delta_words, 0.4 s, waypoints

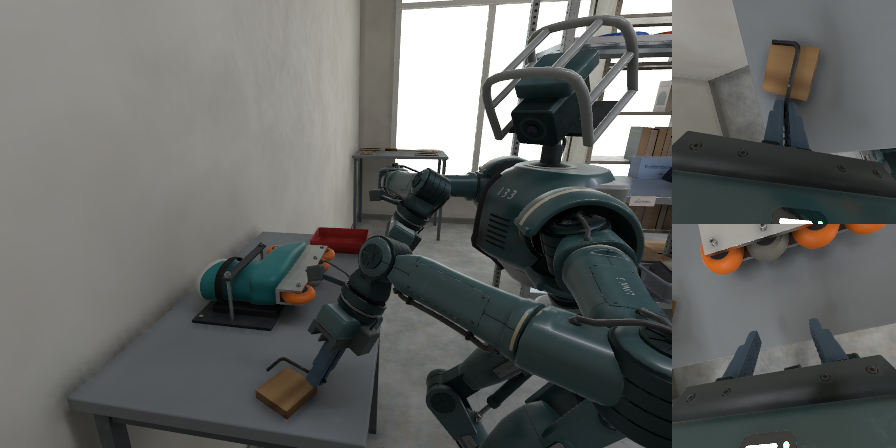R 83 328 728, -50 86 11, 20 -1 98, 63. L -30 386 453, -48 87 -9, 57 38 73, 4. Base. Camera 438, 0 30 95, 100 1 0

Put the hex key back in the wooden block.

R right 0 L down 6 near 4 tipnear 1 close 4 B500500500
